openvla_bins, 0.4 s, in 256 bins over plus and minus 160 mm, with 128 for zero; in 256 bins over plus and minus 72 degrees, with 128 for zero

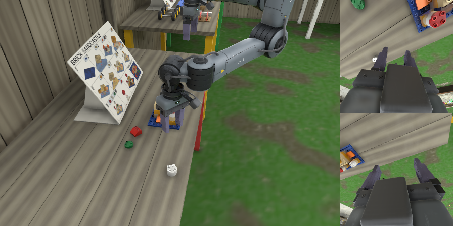R 92 -363 1156, 0 79 62, 37 -57 73, 94. L 8 40 860, 0 78 62, 79 -38 48, 48. Base. Camera 660, 0 -79 -62

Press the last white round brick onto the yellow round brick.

128 128 128 128 128 128 255 126 193 81 128 89 97 130 128 128 128
